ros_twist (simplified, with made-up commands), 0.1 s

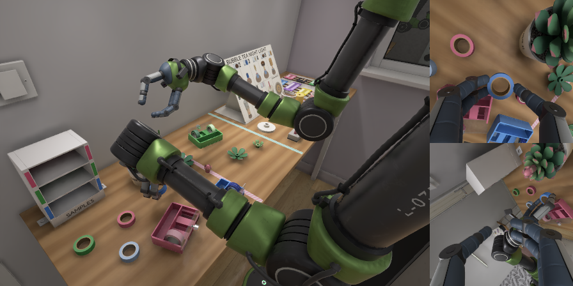R 569 -64 1069, 21 86 -46, -59 -26 -76, 31, tips 0 -25 146, 12 23 147, -12 23 147. L 521 19 876, 11 -11 -99, 12 -98 13, 39, tips 0 28 146, 12 -28 147, -12 -27 146. Base. Camera 240 413 1354, 24 -78 -58, -95 -32 4

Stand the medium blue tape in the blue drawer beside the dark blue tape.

right_twist: {linear: {x: -0.181, y: 0.067, z: -0.057}, angular: {x: -0.35, y: -0.35, z: -0.05}}
right_gripper: {position: 0.031}
right_thumb: {thumb_x: 0.000, thumb_y: 0.000, thumb_z: 0.000}
right_index: {index_x: 0.000, index_y: 0.000, index_z: 0.000}
right_middle: {middle_x: 0.000, middle_y: 0.000, middle_z: 0.000}
left_twist: {linear: {x: -0.020, y: 0.029, z: 0.143}, angular: {x: -0.35, y: 0.36, z: 0.52}}
left_gripper: {position: 0.023}
left_thumb: {thumb_x: 0.000, thumb_y: 0.000, thumb_z: 0.000}
left_index: {index_x: 0.000, index_y: 0.000, index_z: 0.000}
left_middle: {middle_x: 0.000, middle_y: 0.000, middle_z: 0.000}
cmd_vel: {linear: {x: 0.000, y: 0.000}, angular: {z: 0.00}}
